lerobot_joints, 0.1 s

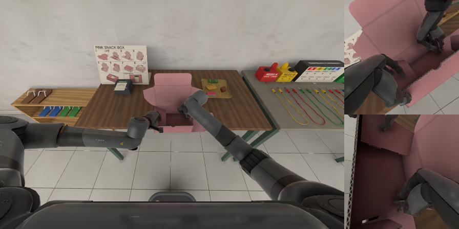R joints 29 22 -37 89 32 -71 -10, 595 -86 812, -2 -23 -97, 64 74 -19, 0, tips 9 33 123, 23 43 122, 6 45 64, -14 43 55. L joints 55 63 -95 121 0 -54 108, 509 84 855, 15 -15 -98, -98 9 -17, 26, tips 17 -17 123, 26 -74 124, 6 -44 68, -13 -41 61. Torso joints 678. Base. Head 0 52. Camera 121 0 1426, 62 0 -78, 0 -100 0
{"right_j1.pos": 29.2, "right_j2.pos": 22.1, "right_j3.pos": -36.8, "right_j4.pos": 88.7, "right_j5.pos": 32.1, "right_j6.pos": -71.2, "right_j7.pos": -10.1, "right_grip.pos": 0, "right_thumb_x.pos": 9.0, "right_thumb_y.pos": 32.6, "right_thumb_z.pos": 123.0, "right_index_x.pos": 23.1, "right_index_y.pos": 42.6, "right_index_z.pos": 121.9, "right_middle_x.pos": 5.6, "right_middle_y.pos": 45.2, "right_middle_z.pos": 63.7, "right_ring_x.pos": -13.6, "right_ring_y.pos": 42.9, "right_ring_z.pos": 54.7, "left_j1.pos": 54.8, "left_j2.pos": 63.0, "left_j3.pos": -95.3, "left_j4.pos": 121.2, "left_j5.pos": -0.3, "left_j6.pos": -53.5, "left_j7.pos": 108.3, "left_grip.pos": 27, "left_thumb_x.pos": 17.0, "left_thumb_y.pos": -16.5, "left_thumb_z.pos": 123.4, "left_index_x.pos": 26.0, "left_index_y.pos": -74.2, "left_index_z.pos": 124.5, "left_middle_x.pos": 5.6, "left_middle_y.pos": -43.7, "left_middle_z.pos": 68.4, "left_ring_x.pos": -13.3, "left_ring_y.pos": -40.9, "left_ring_z.pos": 60.8, "t1.pos": 677.5, "forward.pos": 0.0, "left.pos": 0.0, "turn_left.pos": 0.0, "pan.pos": 0.0, "tilt.pos": 51.5}

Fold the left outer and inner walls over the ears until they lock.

{"right_j1.pos": 29.2, "right_j2.pos": 21.6, "right_j3.pos": -36.8, "right_j4.pos": 86.2, "right_j5.pos": 33.6, "right_j6.pos": -70.5, "right_j7.pos": -10.7, "right_grip.pos": 0, "right_thumb_x.pos": 18.8, "right_thumb_y.pos": 56.5, "right_thumb_z.pos": 115.5, "right_index_x.pos": 22.7, "right_index_y.pos": 29.6, "right_index_z.pos": 114.7, "right_middle_x.pos": 5.6, "right_middle_y.pos": 45.2, "right_middle_z.pos": 63.8, "right_ring_x.pos": -13.3, "right_ring_y.pos": 41.7, "right_ring_z.pos": 56.8, "left_j1.pos": 54.3, "left_j2.pos": 63.1, "left_j3.pos": -94.0, "left_j4.pos": 120.7, "left_j5.pos": 3.5, "left_j6.pos": -52.8, "left_j7.pos": 109.9, "left_grip.pos": 26, "left_thumb_x.pos": 16.0, "left_thumb_y.pos": -16.7, "left_thumb_z.pos": 123.4, "left_index_x.pos": 26.1, "left_index_y.pos": -72.4, "left_index_z.pos": 124.5, "left_middle_x.pos": 5.6, "left_middle_y.pos": -43.7, "left_middle_z.pos": 71.4, "left_ring_x.pos": -13.3, "left_ring_y.pos": -40.8, "left_ring_z.pos": 62.7, "t1.pos": 676.4, "forward.pos": 0.0, "left.pos": 0.0, "turn_left.pos": 0.0, "pan.pos": 0.0, "tilt.pos": 51.5}
